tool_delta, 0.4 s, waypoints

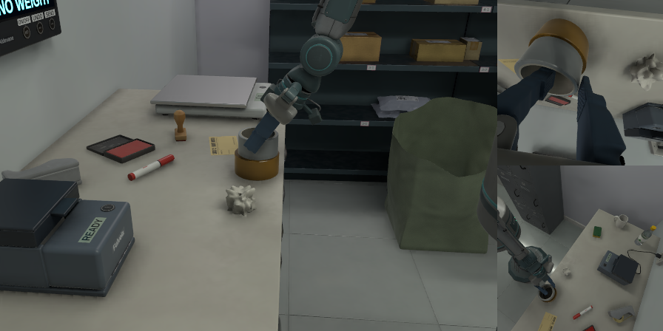R 12 396 945, -52 84 16, -29 0 -96, 42. Camera 1378, 0 43 90, 100 -1 0

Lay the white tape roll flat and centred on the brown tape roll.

R496504425500500501500
